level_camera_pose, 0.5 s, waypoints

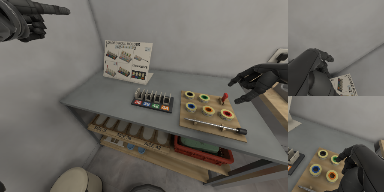R 301 218 251, -37 91 18, 33 -5 94, 48, tips 15 4 124, 16 90 125, 6 44 74, -10 40 66, -22 39 60. L -264 -1 350, 28 8 96, 96 -5 -28, 72, tips 15 12 123, 15 -105 124, 6 -44 75, -10 -40 66, -21 -39 60. Base. Camera 1267, -3 67 74, 100 4 0
R575554313463591518533495594048t500500500i500500500m500500500r500500500l500500500 L434500337528508596596495472072t500500500i500500500m500500500r500500500l500500500 B500500500

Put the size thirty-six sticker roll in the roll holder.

R585569320518598506513491599048m500500499r500499500 Li500500501r500500501
